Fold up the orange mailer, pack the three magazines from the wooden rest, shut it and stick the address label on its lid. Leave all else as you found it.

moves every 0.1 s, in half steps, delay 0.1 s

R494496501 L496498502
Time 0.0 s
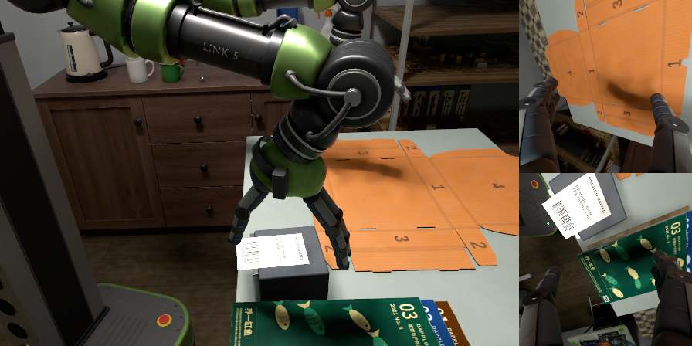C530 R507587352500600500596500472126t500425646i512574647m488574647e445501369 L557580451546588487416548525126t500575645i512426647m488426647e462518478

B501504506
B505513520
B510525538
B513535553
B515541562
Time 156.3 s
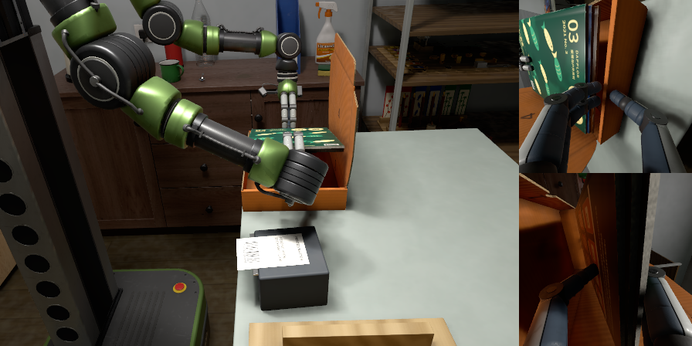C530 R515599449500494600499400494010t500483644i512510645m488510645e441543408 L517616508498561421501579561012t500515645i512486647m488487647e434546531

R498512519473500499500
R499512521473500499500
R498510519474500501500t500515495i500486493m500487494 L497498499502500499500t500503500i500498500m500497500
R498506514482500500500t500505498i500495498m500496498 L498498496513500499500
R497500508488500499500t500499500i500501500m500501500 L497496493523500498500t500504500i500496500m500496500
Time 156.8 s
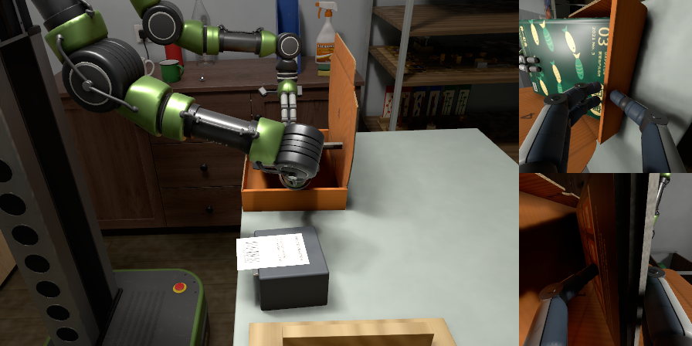C530 R515603453500516599500401516010t500482644i512510645m488510645e434546412 L517616508498563422501578563015t500517646i512485647m488485647e434547531

R496494506482500500500t500498500i500502500m500502500 L497496488532500498500t500503500m500496500
R498488510467500500500t500501500i500501500m500501500 L498496486539500497500t500504500i500496500m500496500
R497486512454500502500t500501499i500502500m500502500 L498500486542500500500i500497500
R499488516447500500500t500499499i500505500m500505500 L498504486546500498500t500502500i500497500m500497500
R499490516447500500500t500495500i500510501m500510501 L498508486548500499500t500502500
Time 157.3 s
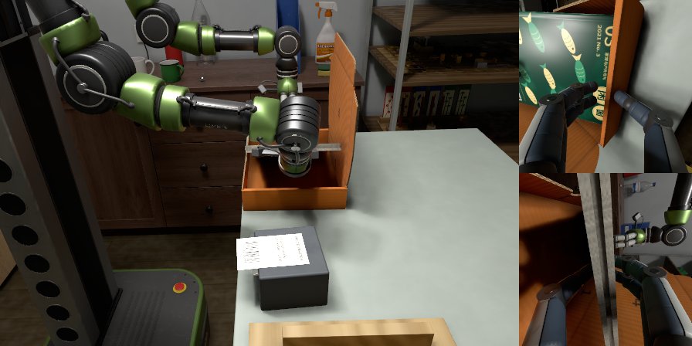C530 R515602454500537593500407537018t500478645i512513645m488513645e430548415 L517616506498581441502559581024t500522646i512480647m488480647e432547527

R499494516446500499500 L498510486548500499500t500501500m500499500
R499498512446500499500t500494500i500509501m500509501 L498512486548500499500
R498504505445500499500t500496500i500507501m500507501 L499512487546500498500
R498510496445500499500t500497500 L498508492534500497500
R499516487445500499500t500498500i500504501m500504501 Lt500499500
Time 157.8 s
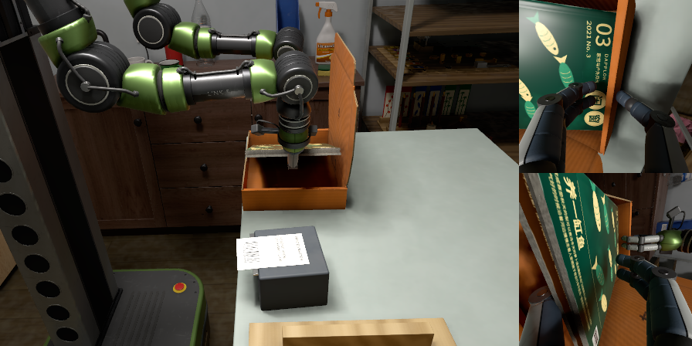C530 R515603456500569573500427569039t500468645i512525646m488524646e428548419 L517619504499595469502531595027t500524646i512479647m488479647e433547521

R499520483445500501500t500499500
R499522485447500500500 Lt500498500
R499516494461502501500t500502500i500501500m500501500
R498508505
R498502514t500503501 L497500499t500498499
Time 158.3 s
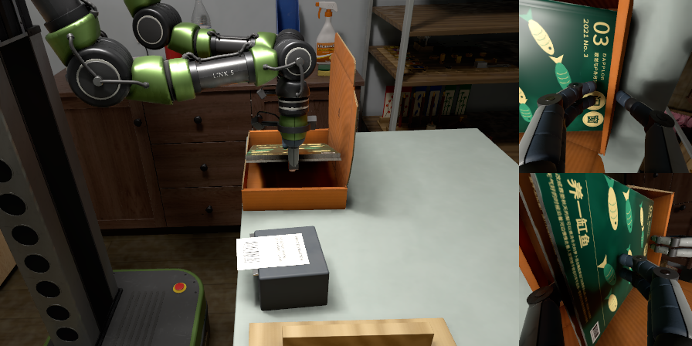C530 R515608453500587549501451587043t500467645i512527647m488527647e430547423 L517619504499596472502528596027t500523646i512479647m488479647e433547521

R498500519497502499500 L497502499
Rt500503500 L497514499
R499500507500502500500t500504500 L497524499
R497502495509500500500 L497526499t500497500
R498506481518500500500t500504500 L499520498t500499500i500498500m500498500
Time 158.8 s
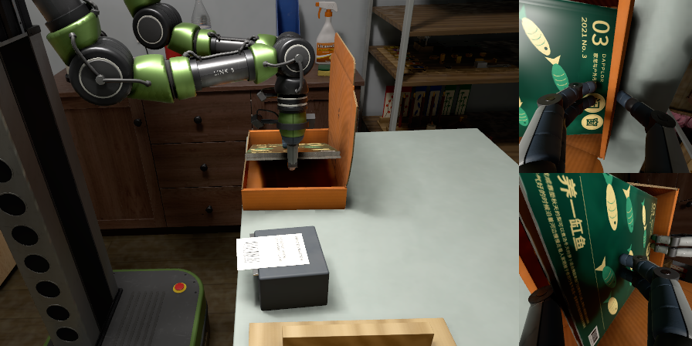C530 R515608454501588548502452588042t500468646i512527647m488527647e430547424 L517622504499596472502528596027t500523645i512479646m488479646e433546520

R497510470526500499500t500504500 L498514496i500497500m500497500
R498512463529500500500 L497514495
R499512461529500500500t500503499 Li500497501m500497501
R498510454526500499500t500501499i500501500m500501500 Lt500500499m500497501
R497496428522500499500 Li500497502
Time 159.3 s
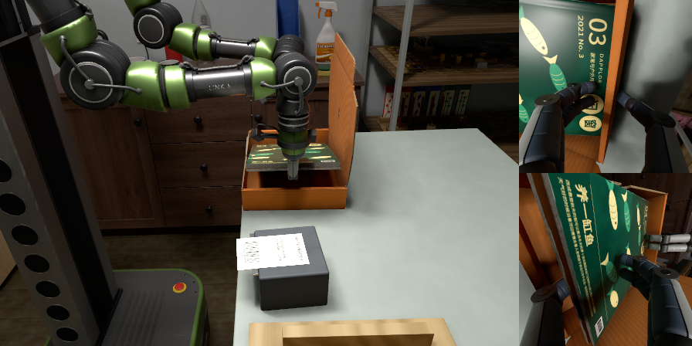C530 R515610448501577564502436577039t500471645i512527647m488527647e429548419 L517622504500596472502528596029t500524645i512478646m488478646e434546520

R497480400t500500499 L496510497m500497502
R496468383508500498500 Lt500499500i500497502m500497502
R496468387506500499500t500501500
R493478419 Lt500499501
Rt500501501 Lt500500501i500501500m500501500
